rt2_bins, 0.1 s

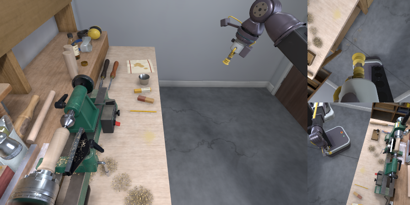R -118 -759 1223, 13 -28 -95, -99 -8 -11, 40. Camera 506 -562 1538, -57 -49 -66, -68 74 4

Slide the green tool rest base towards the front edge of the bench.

0 144 127 122 116 126 135 0
